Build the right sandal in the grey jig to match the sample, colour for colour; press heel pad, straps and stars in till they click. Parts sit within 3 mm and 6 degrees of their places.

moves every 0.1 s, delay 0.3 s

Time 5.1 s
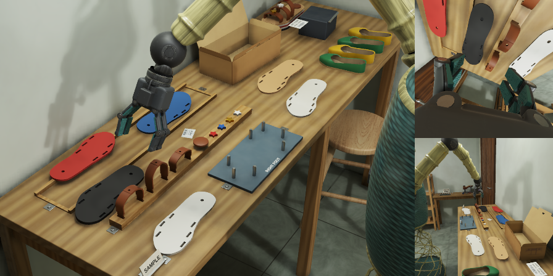C535 R460727565468589468586514452085e570605616

R475526504514507490500e466504440
R477528505515508490500e465509437
R483532506515508491500e466513437
R487536506515508492500e468519440
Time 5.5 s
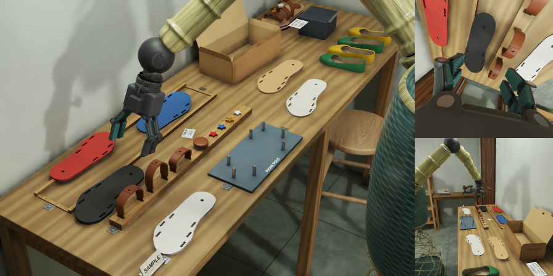C535 R452734566475595483584512447085e560608603

R491538504512506494500e473522453
R494536503508504497500e478522468
R496527503504502499500e485516483
R498517502e491511493
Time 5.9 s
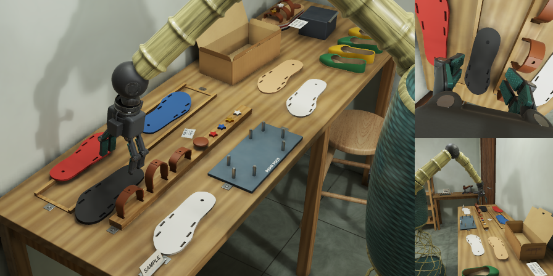C535 R446749569487599504579513441085e546616581

R499509500e495506497
R500506500e497503498
Re499501499
hold
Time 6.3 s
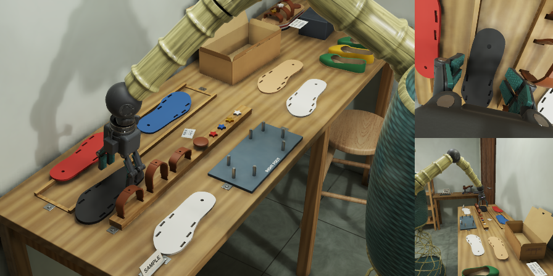C535 R445758570488599508579514440085e541621577

hold
hold
hold
hold
hold
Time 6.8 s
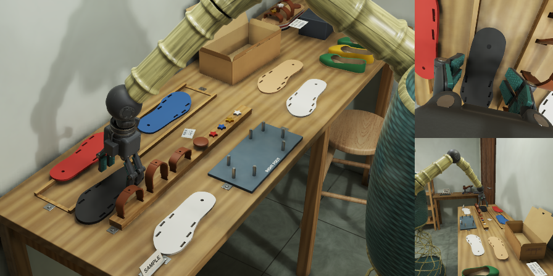C535 R445758570488599508579514440085e541621577

R498507501
R497513503501500499500
R497515503
R498511502
R499508501
R500505500
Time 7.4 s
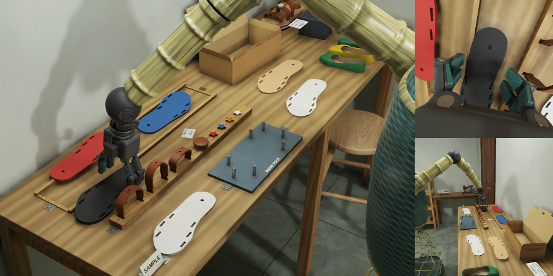C535 R444762571489599508579514440085e539625576

R500503500
R500500500
hold
R500499500500500500495
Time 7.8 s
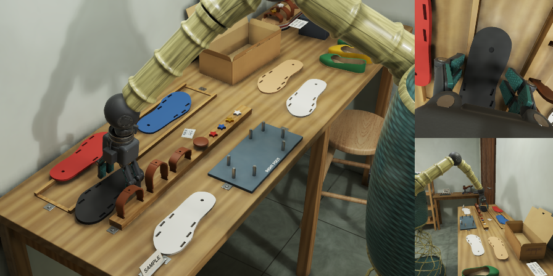C535 R444766571489599508579514440085e538626576

hold
hold
hold
R500500500500500500497
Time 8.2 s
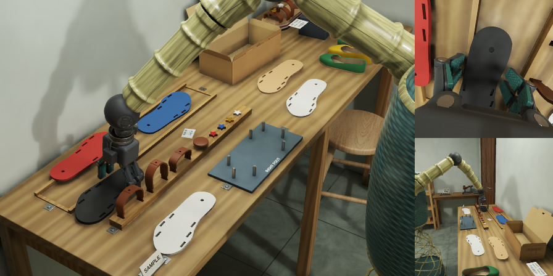C535 R444765571489599508579514440079e538626576

hold
R500500500500500500496
hold
R500500500500500500490
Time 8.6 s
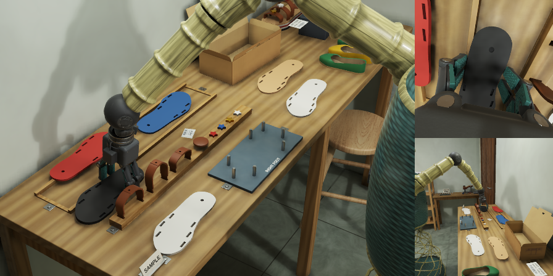C535 R444765571489599508579514440077e538626576

hold
hold
hold
hold
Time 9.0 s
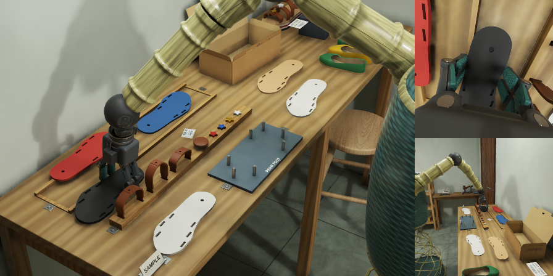C535 R444765571489599508579514440073e538626576

hold
R502492499e504495504
R503482499
R504468503
R505459508500499500500
R511454512500493499500e523471517
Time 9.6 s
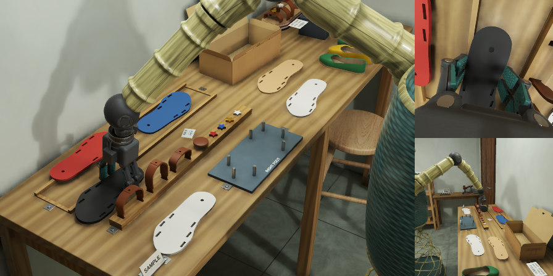C535 R444763571489599509579514440073e539624577

R517454514501486498500e527471525
R520462513502479497500e526476529
R521474511502473497500e522483531
R523484509502471496500e520488532
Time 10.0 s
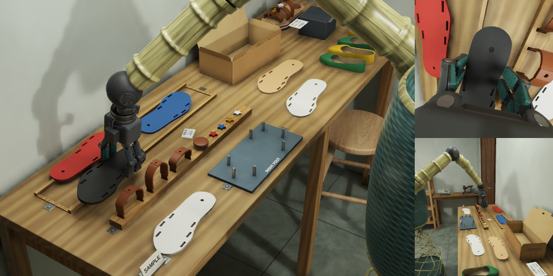C535 R448746575488599508583514446073e549612583

R524489508502470496500e519491532
R526493508502470496500e518494531
R526496508502471497500e517495531
R527500507502471497500e516498531
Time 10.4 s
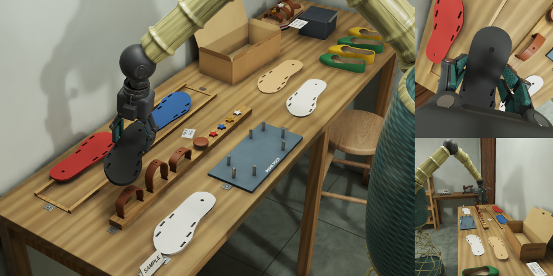C535 R457735579490599507598511483073e559606596

R527502507502471497500e515500531
R527505506502471497500e514502530
R527506506502470497500e514504530
R527507505501470496500
